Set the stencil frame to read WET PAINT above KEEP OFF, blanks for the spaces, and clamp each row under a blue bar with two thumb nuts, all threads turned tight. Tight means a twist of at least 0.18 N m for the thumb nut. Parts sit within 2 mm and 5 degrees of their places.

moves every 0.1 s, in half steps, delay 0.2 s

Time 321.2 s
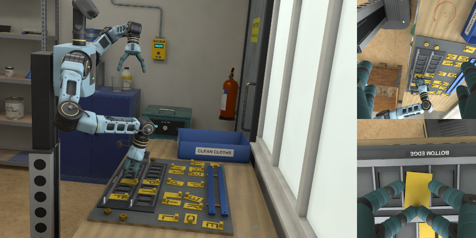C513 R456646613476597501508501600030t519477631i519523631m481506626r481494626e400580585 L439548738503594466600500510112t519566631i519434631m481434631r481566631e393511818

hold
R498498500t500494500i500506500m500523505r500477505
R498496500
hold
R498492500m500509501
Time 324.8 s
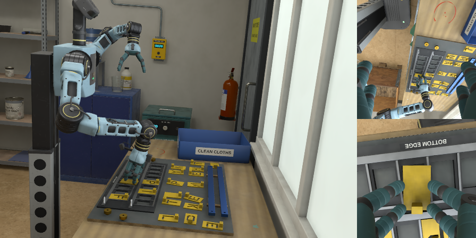C513 R459648613476597505518499598029t519477631i519522631m481523631r481477631e401582586 L439548738503594466600500510112t519566631i519434631m481434631r481566631e393511818

Rm500487495r500513495
Rm500487495r500513495
hold
hold
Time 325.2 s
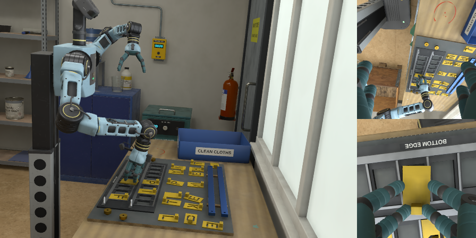C513 R459648613476597505518499598029t519477631i519523631m481513630r481486629e401582586 L439548738503594466600500510112t519566631i519434631m481434631r481566631e393511818

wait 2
R492480502500494500500
R486466503500488500500
R482476502500482500500
R482498502500480500500
R486510501
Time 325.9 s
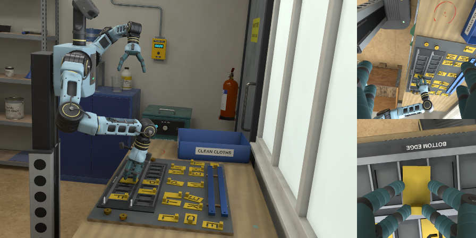C513 R458646613476597504516500599029t519477631i519523631m481513630r481486629e400580585 L439549738503594466600500510112t519566631i519434631m481434631r481566631e393511818

hold
hold
hold
hold
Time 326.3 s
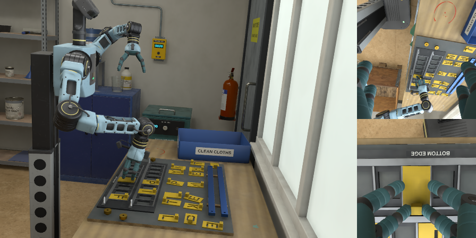C513 R456646613476597502507500600029t519477631i519523631m481513630r481486629e400579584 L439548738503594466600500510112t519566631i519434631m481434631r481566631e393511818

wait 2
R498504498506498501500
R500508498513498503500
R499512496513498503500
R500512498
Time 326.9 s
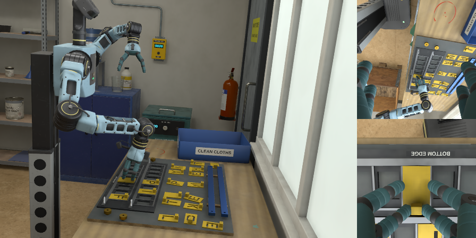C513 R456646613475597503507498600029t519477631i519523631m481513630r481486629e399579584 L439548738503594466600500510112t519566631i519434631m481434631r481566631e393511818

R498512498
R498510500
R498508500
hold
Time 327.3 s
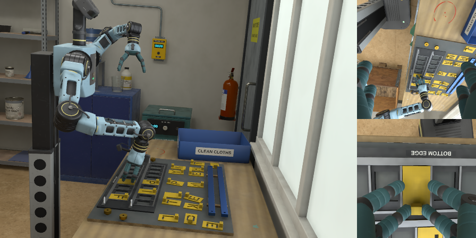C513 R456648613474596508506493600029t519477631i519523631m481513630r481486629e400580585 L439548738503594466600500510112t519566631i519434631m481434631r481566631e393511818

hold
hold
R498498500m500490496r500509496
Rm500497499r500503499
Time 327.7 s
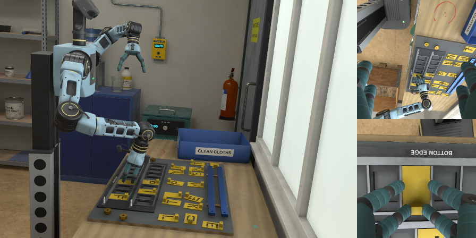C513 R456649613474596508506493600029t519477631i519523631m481514630r481487629e400580585 L439548739503594466600500510112t519566631i519434631m481434631r481566631e393511818

R498496500t500499500i500501500m500501500r500499500
R498492500t500496500i500504500m500503500r500497500
R502472502t500494500i500506500m500505500r500495500
R515452505500502500500i500506500m500513500r500487501
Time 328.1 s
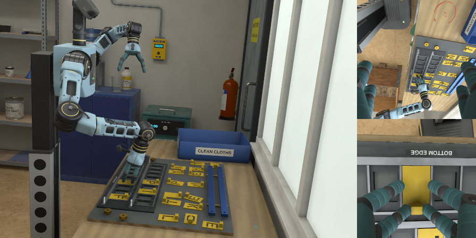C513 R456649613474596508506493600030t519477631i519523631m481515630r481485629e400580585 L439549738503594466600500510112t519566631i519434631m481434631r481566631e393511818

R547450517498506498500m500512501
R577462526496512499500r500491501
R608478538494516499500
R626488544494518499500
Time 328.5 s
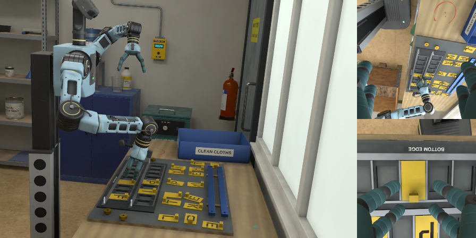C513 R460643614474596508508494600041t519471631i519529631m481526631r481474630e402580585 L439548738503594466600500510112t519566631i519434631m481434631r481566631e393511818

R633494547493518497500
R631500548493516497500
R609514540493514497500
R582528529493510497500
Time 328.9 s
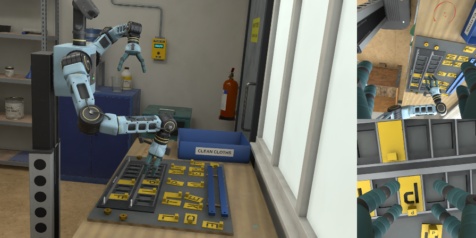C513 R480641621475597507518497598042t519471631i519529631m481529631r481472631e418585595 L440549738503594466600500510112t519566631i519434631m481434631r481566631e393511818

R547528519
R522518508
hold
hold
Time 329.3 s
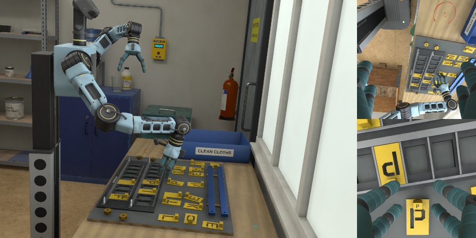C513 R494645626475597506523500597042t519471631i519529631m481529631r481472631e432584607 L439549739503594466600500510112t519566631i519434631m481434631r481566631e393511818

hold
hold
R498512500t500505500i500495500m500495500r500504501
R498522500500502498500
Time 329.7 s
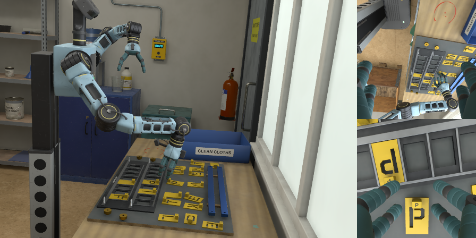C513 R494645626476597506523500597042t519471631i519529631m481529631r481472631e432584608 L439548738503594466600500510112t519566631i519434631m481434631r481566631e393511818

R498528500t500505500i500495500m500495500r500504500
R498526498t500503499i500495499m500495499r500505499
Rt500507498i500489497m500489497r500511497
Rt500500501i500499500m500500501r500501500
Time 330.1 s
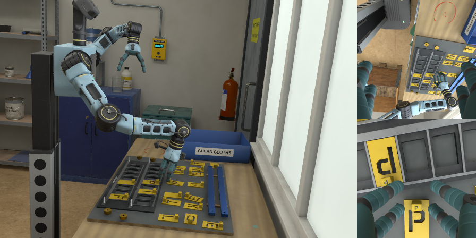C513 R494649626477597506524500597032t519476631i519525631m481524631r481475631e432585609 L439549739503594466600500510112t519566631i519434631m481434631r481566631e393511818

R498502500t500498501m500503501
Rt500497501
hold
hold
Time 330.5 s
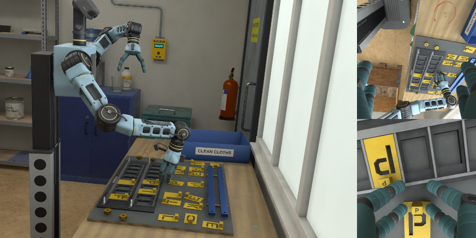C513 R494650626477597506524500597028t519477631i519522631m481522631r481479631e432585609 L439549738503594466600500510112t519566631i519434631m481434631r481566631e393511818

Rm500492500r500507500
Rm500487496r500513496
Rm500487496r500513496
Rm500487495r500513495
Rm500487495r500513495
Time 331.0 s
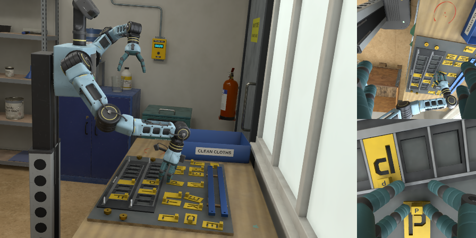C513 R494650626477597506524500597029t519477631i519523631m481515630r481485629e432585609 L439549738503594466600500510112t519566631i519434631m481434631r481566631e393511818

hold
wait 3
R492468500500514500500
R485440499500534500500
R475430497500564500500
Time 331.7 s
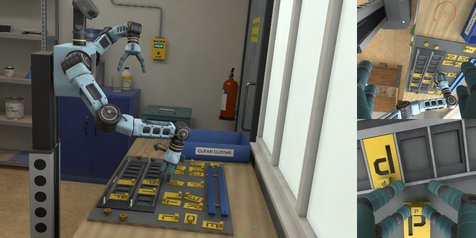C513 R494650626477597506524500597029t519477631i519523631m481514629r481486629e432585609 L439549738503594466600500510112t519566631i519434631m481434631r481566631e393511818

R466440495502590500500
R460462494502608500500
R456480495500618502500e425536483
R454492496500620502500e419540493
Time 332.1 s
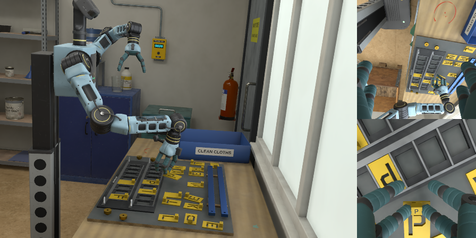C513 R491640626481597514557499582029t519477631i519523631m481514629r481486629e427586604 L439549739503594466600500510112t519566631i519434631m481434631r481566631e393511818

R454498498500622502500
R454498496500622500500
R454500498500622500500
R454500498500622500500
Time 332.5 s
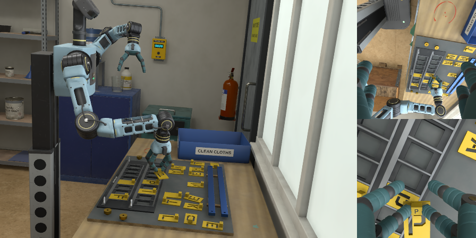C513 R484639625494597523596500529030t519477631i519523631m481514629r481486629e414592602 L439548738503594466600500510112t519566631i519434631m481434631r481566631e393511818

R455500499502622502500
R455500499502622502500
R457500499500622500500e422534564
R457498499500622500500
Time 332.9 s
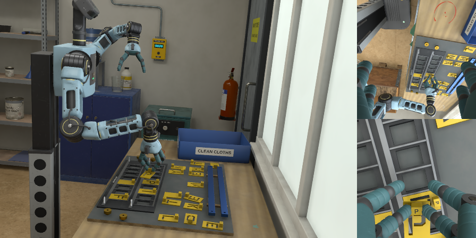C513 R478639625509597522593500462030t519477631i519523631m481514629r481486629e399598605 L439548738503594466600500510112t519566631i519434631m481434631r481566631e393511818

R457500499500622500500
R457504499500620502500
R459512499500616502500
R465530501498598500500
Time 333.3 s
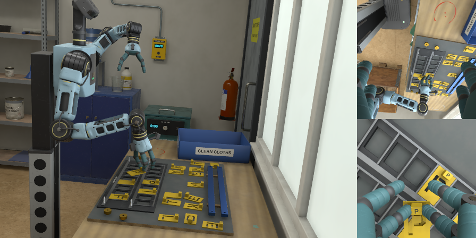C513 R471639625521597512548500412030t519477631i519523631m481514629r481486629e386603616 L439549739503594466600500510112t519566631i519434631m481434631r481566631e393511818

R474546502498574500500
R482542502498544500500
R490526502
hold
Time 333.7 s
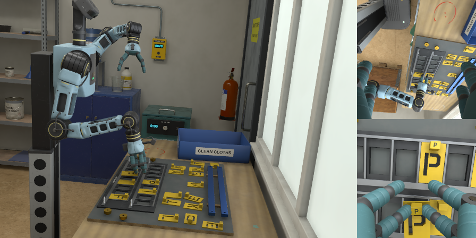C513 R466644624524597500498500400030t519477631i519523631m481514629r481486629e379606629 L439549739503594466600500510112t519566631i519434631m481434631r481566631e393511818

hold
hold
hold
R500504500501500504500
R502508500501500506500
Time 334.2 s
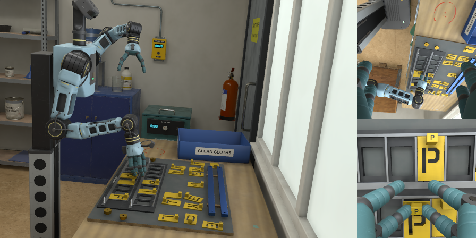C513 R465646624524597498492500400030t519477631i519523631m481514629r481486629e377606631 L439549739503594466600500510112t519566631i519434631m481434631r481566631e393511818

R502512498
R500514498
R498514498
R498512500
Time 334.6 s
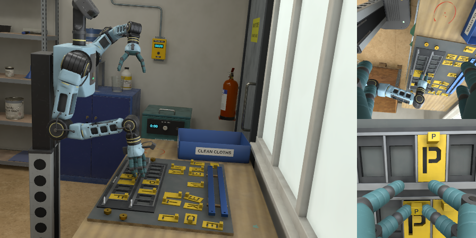C513 R466648625521598498492500400030t519477631i519523631m481514629r481486629e379606631 L439549739503594466600500510112t519566631i519434631m481434631r481566631e393511818

R498508500
hold
hold
Rm500491497r500509497
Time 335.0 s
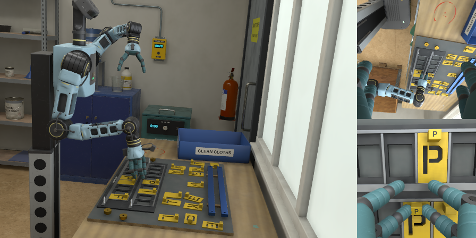C513 R466650625521598498492500400030t519477631i519523631m481514629r481487629e378606631 L439549739503594466600500510112t519566631i519434631m481434631r481566631e393511818

R498498498m500497499r500503499
Rt500499500i500501500m500501500r500499500
R500492498t500496500i500504500m500503500r500497500
R505472495500502500500t500494500i500506500m500505500r500495500
R514450489m500512501r500488501
R541446471500508500500m500511501r500489501
R570458452500514498500r500491501
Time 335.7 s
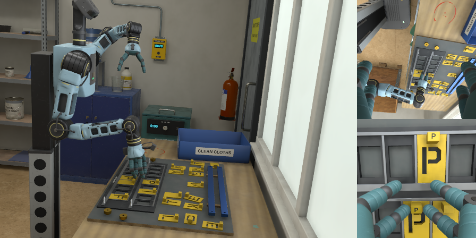C513 R466647624521598498492500400038t519472631i519527631m481518630r481482629e379606631 L439549739503594466600500510112t519566631i519434631m481434631r481566631e393511818

R599474436500518498500m500505501
R613488427500522498500e618492470
R622494421500522498500
R623496416499524496500
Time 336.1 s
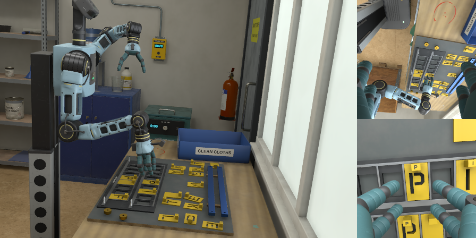C513 R478641617521598497484500401042t519471631i519529631m481528631r481472630e390607629 L439549739503594466600500510112t519566631i519434631m481434631r481566631e393511818

R623496416499524496500
R624496418499524496500
R622498419497524497500
R618502421497522495500
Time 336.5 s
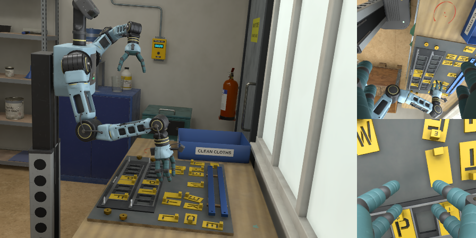C513 R498641604521598494472500404042t519471631i519529631m481529631r481472630e411603625 L439549738503594466600500510112t519566631i519434631m481434631r481566631e393511818

R598516434497518495500
R573530450497514497500
R541528471
hold
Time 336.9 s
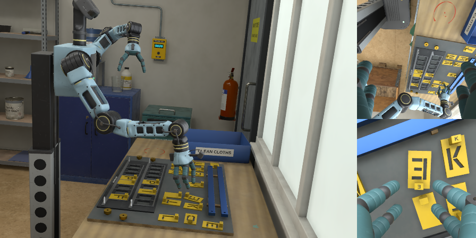C513 R517642592521597491461500408042t519471631i519529631m481529631r481472630e430592621 L439549738503594466600500510112t519566631i519434631m481434631r481566631e393511818

hold
hold
R498500500500500498500
hold
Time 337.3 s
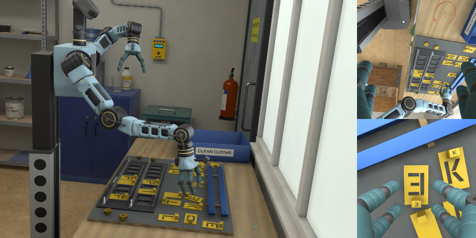C513 R521645590521597490458500409042t519471631i519529631m481529631r481472630e436587620 L439548738503594466600500510112t519566631i519434631m481434631r481566631e393511818

R500506500t500505500i500495500m500495500r500504501
R500516500
R500524502500500498500t500505500i500495500m500495500r500504500
R498526502t500503499i500495499m500495499r500504499
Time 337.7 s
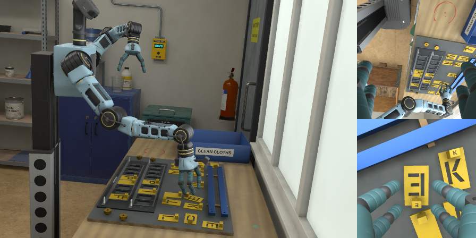C513 R521646590522597490458500409037t519473631i519527631m481527631r481473631e436587620 L439549738503594466600500510112t519566631i519434631m481434631r481566631e393511818

R498522502t500507498i500489497m500489497r500511497
Rt500501500i500499500m500499500r500501500
Rt500499501i500503501m500503501
Rt500497501m500505501
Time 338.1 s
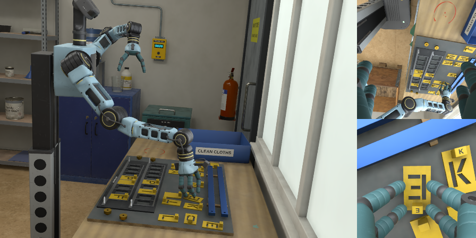C513 R521650590522597490458500409023t519480630i519519630m481519630r481481630e436587620 L439549738503594466600500510112t519566631i519434631m481434631r481566631e393511818

hold
Ri500501500
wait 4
R496498501
hold
hold
hold
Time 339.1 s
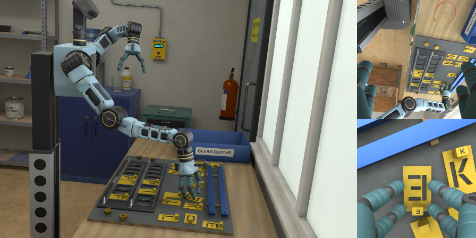C513 R521651590523597490458500409030t519477631i519523631m481523631r481477631e436587620 L439549738503594466600500510112t519566631i519434631m481434631r481566631e393511818

Rm500492500r500507500
Rm500487496r500513496
Rm500487496r500513496
Rm500487495r500513495
Rm500487495r500513495
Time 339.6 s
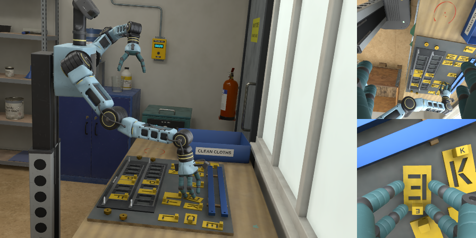C513 R521651590523597490458500409030t519477631i519523631m481517630r481483630e436587620 L439549738503594466600500510112t519566631i519434631m481434631r481566631e393511818

hold
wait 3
R490468508500486500500
R478440519500468500500
R459430536500440500500
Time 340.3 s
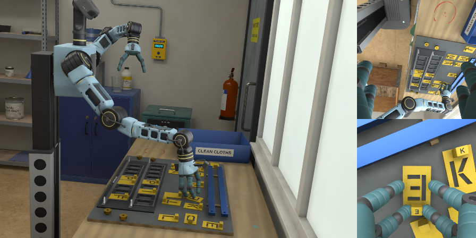C513 R521651590523597490458500409030t519477631i519523631m481514629r481486629e436587620 L439549738503594466600500510112t519566631i519434631m481434631r481566631e393511818

R443440549500414500500e435540481
R433460559500396500500
R428480565500386502500
R426492567502382502500
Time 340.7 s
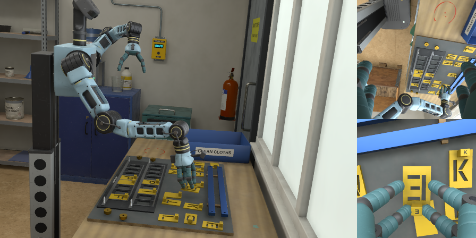C513 R516641594525597496483500401030t519477631i519523631m481514629r481487629e429593619 L439549738503594466600500510112t519566631i519434631m481434631r481566631e393511818

R426498567502382502500
R427500569502382502500
R427500569502382502500
R427500569502382502500
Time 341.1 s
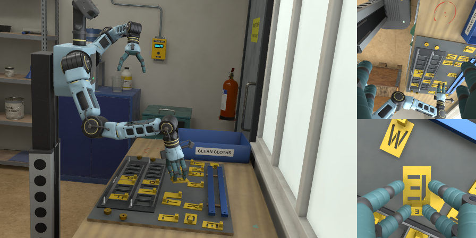C513 R505639605523597511545499411030t519477631i519523631m481514629r481487629e418597615 L439548738503594466600500510112t519566631i519434631m481434631r481566631e393511818

R427500569502382502500
R429500568502382502500
R429500568500382502500
R427500569500382502500
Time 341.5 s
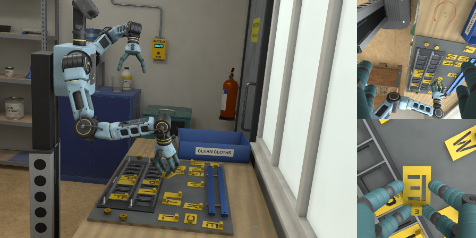C513 R493639616511597522590499456030t519477631i519523631m481514629r481487629e412598610 L439548738503594466600500510112t519566631i519434631m481434631r481566631e393511818

R427500569500382502500
R427500569502382502500e499474459
R429500570502382502500e509462447
R427500569502382502500e516460452
